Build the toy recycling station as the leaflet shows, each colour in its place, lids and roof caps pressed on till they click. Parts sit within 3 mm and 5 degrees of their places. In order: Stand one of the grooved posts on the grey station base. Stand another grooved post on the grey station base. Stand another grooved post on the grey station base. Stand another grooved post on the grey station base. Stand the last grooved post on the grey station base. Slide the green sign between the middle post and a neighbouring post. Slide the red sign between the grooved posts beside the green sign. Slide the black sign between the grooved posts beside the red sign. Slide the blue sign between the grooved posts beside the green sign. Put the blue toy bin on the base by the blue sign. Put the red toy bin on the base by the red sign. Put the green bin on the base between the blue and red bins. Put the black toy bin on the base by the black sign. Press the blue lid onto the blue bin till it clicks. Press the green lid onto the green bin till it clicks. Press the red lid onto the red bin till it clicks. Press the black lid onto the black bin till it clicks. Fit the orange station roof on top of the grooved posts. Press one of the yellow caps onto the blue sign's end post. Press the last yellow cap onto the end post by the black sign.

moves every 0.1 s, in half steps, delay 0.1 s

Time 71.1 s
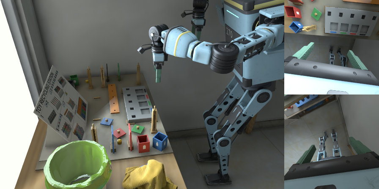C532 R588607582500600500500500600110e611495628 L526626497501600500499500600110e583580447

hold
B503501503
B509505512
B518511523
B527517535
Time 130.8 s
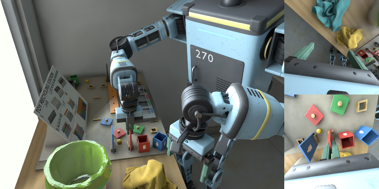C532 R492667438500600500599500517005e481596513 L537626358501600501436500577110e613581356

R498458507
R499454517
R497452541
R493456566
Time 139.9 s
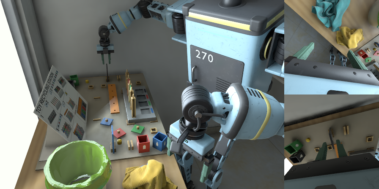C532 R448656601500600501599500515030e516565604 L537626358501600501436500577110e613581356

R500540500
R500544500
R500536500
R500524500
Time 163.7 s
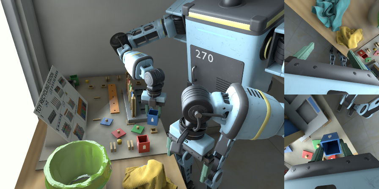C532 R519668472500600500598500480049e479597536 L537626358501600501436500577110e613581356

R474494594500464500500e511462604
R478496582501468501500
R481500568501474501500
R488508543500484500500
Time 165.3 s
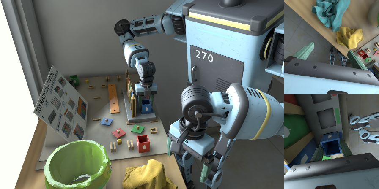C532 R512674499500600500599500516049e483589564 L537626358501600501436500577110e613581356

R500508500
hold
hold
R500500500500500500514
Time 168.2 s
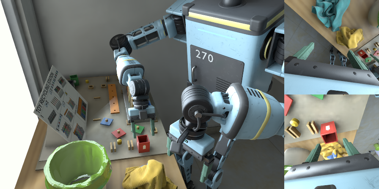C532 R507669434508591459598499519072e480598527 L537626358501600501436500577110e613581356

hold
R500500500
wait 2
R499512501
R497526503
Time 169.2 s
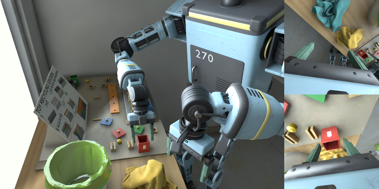C532 R507678434508591458598500519072e482603527 L537626358501600501436500577110e613581356

R500512500
hold
hold
R500500500500500500460
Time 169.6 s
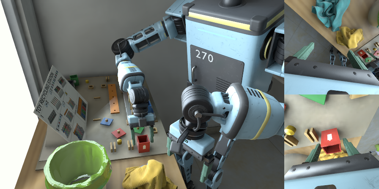C532 R507679434508591458598500519072e482604527 L537626358501600501436500577110e613581356

R500500500500500500460
R500500500500500500460
R500500500500500500460
R500500500500500500490
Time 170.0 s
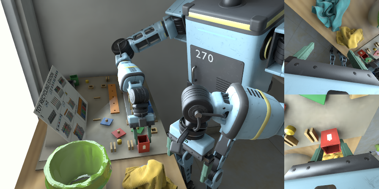C532 R507679434508591458598500519049e482604527 L537626358501600501436500577110e613581356

R500500500500500500490
R500500500500500500490
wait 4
R500484503
R500466508e488476508
R501448528500500497500
R503440551502500493500
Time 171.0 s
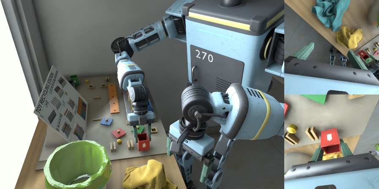C532 R507674436508590458598500519049e480599530 L537626358501600501436500577110e613581356

R504434570502500493500
R505432582502498493500
R506432587502498490500
R507434588502498490500
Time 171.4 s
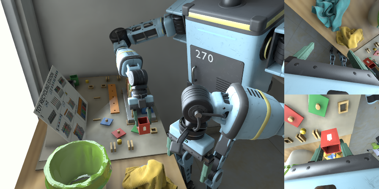C532 R508660452513590459598495519049e478590548 L537626358501600501436500577110e613581356

R506436589502500490500
R506440592502500490500
R504446596501498489500
R501458602501498489500
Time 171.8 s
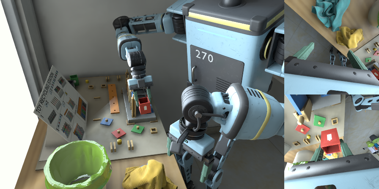C532 R509646472519589460597488519049e485579571 L537626358501600501436500577110e613581356

R496480606502498490500
R493502609
R492520607499500499500
R494532606499502501500
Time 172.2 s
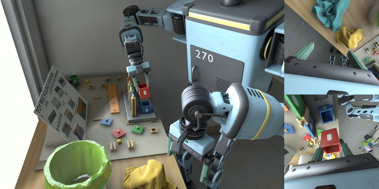C532 R508643495524588460596482520049e501570593 L537626358501600501436500577110e613581356

R495542602501502507500e576466560
R497546600501504513500
R495550599499504517500
R495554596501504518500
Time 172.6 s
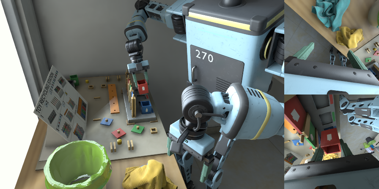C532 R507652518517589459598489518049e517562605 L537626358501600501436500577110e613581356

R494558576501504516500
R495560554502502511500
R497548530
R497532511500502503500e492514497
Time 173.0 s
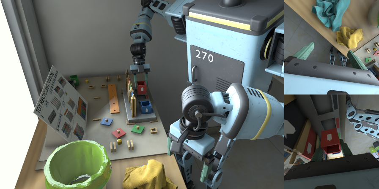C532 R506665533507591459599499516049e520560606 L537626358501600501436500577110e613581356

R498518504
R500506500500500500500
hold
hold
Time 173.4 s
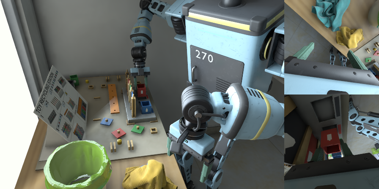C532 R506668533506591459599500515049e519561605 L537626358501600501436500577110e613581356

hold
R501510499
R506522497
R504524499
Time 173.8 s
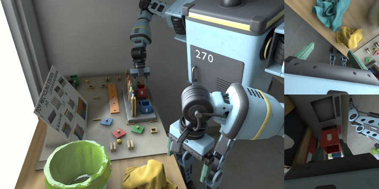C532 R506671533507591459599500515049e517563605 L537626358501600501436500577110e613581356

R500518500
R500516500
R500514500
R500508500
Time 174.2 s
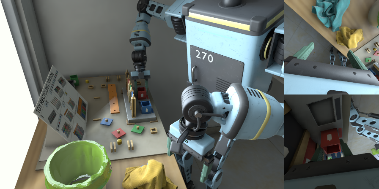C532 R507674533507591459599500515049e514565603 L537626358501600501436500577110e613581356

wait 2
R500500500
R500500500500498500514
R500500500500498500509
R500500500500500500500
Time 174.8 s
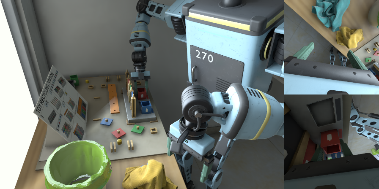C532 R507675533507591459599500516060e514565603 L537626358501600501436500577110e613581356

hold
R500498500
R500486500
R500468500
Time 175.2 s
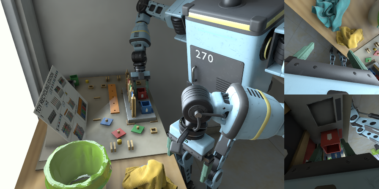C532 R507674533507591459599500516058e514565603 L537626358501600501436500577110e613581356

R500446500
R497430500503500500500e549470521
R486416499509500498500
R475410499513500496500
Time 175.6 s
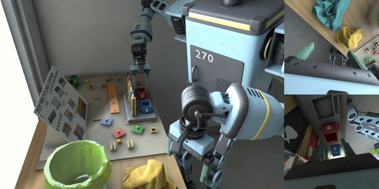C532 R505658533507592461599499516058e525557608 L537626358500600501436500577110e613581356

R457418504516502497500
R437432511520504498500
R424458529526506498500
R417482546528508499500e468516489
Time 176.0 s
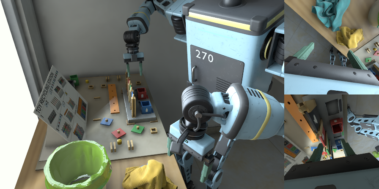C532 R493644536508597476599495512058e525555608 L537626358501600501436500577110e613581356

R412506555528510499500e460520485
R412522558530512500500e451520479
R417536557531514501500e447524475
R415542553531514504500e446530471
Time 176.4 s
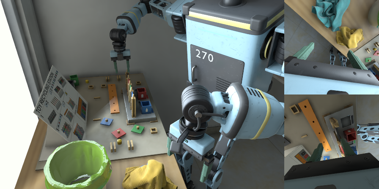C532 R476646547508600494600493504058e518558605 L537626358501600501436500577110e613581356

R417548551529512506500
R423552549529512506500
R431546543527512506500
R442540537521510505500
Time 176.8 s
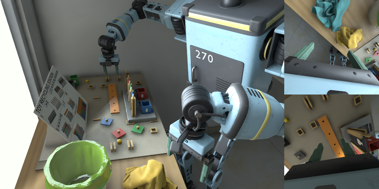C532 R457657559505598517600496491058e504567596 L537626358500600500436500576110e613581356

R459528526515506505500
R474518516511502503500
R485510508
R496504504501500501500
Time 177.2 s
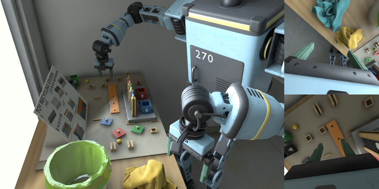C532 R451662563504597525599499488058e500570593 L537626358501600501436500577110e613581356

hold
hold
hold
B497497504
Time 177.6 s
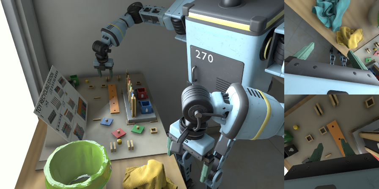C532 R451662564504597525599499488058e500571592 L537626358501600501436500577110e613581356

B492492511
B486486520
B481481527
B477476533
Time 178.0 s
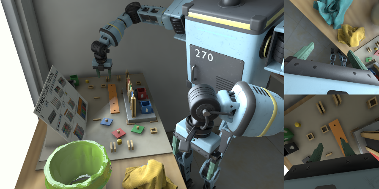C532 R447662563502597526600499494058e495571594 L545626362501600501431500573110e621581365

B473472539
B470468545
B467465548
B466464550
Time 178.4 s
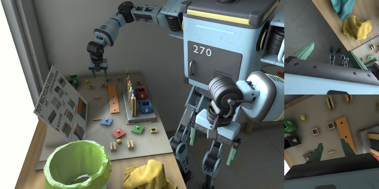C532 R440662560499597526600499507058e483571598 L563626374500600501422500563110e638581387

B465463552
B466463551
B466464550
B468466547
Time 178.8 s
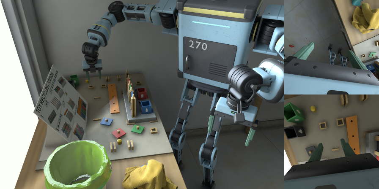C532 R432662557495597525598499521058e471571600 L580626390500600501414500552110e651581409

B471469543
R500500497 B474473538
B478478532
B483482525
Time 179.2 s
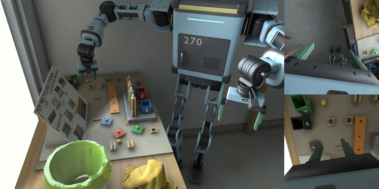C532 R424662552492597524594499534058e456571600 L594626407500600501408500539110e663581440

B488487518
B494494510
hold
hold
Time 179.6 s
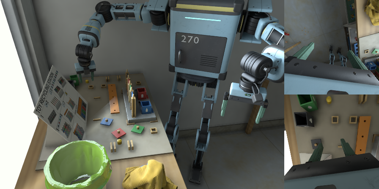C532 R423662551491597524593499537058e452571600 L597626412500600501407500536110e665581447

hold
hold
hold
R490502512
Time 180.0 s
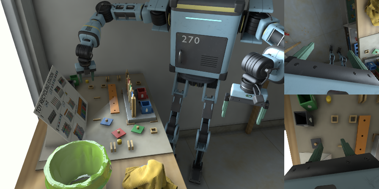C532 R423662550491597524593499537058e452571599 L597626412500600501407500536110e665581446

R478502526
R462504545
R449506560
R437508573
